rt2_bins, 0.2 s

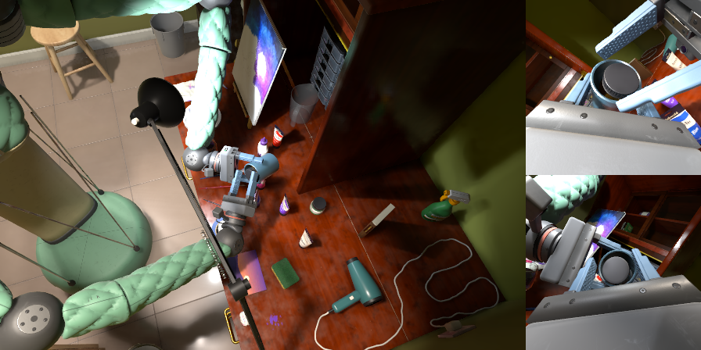R 610 466 954, -40 86 31, 74 10 67, 64. L 625 509 939, 91 40 11, 26 -34 -90, 69. Camera 890 104 1877, -23 38 -89, 78 62 6

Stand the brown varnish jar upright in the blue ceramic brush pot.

0 128 127 128 128 128 128 106 128 128 128 128 128 128 127
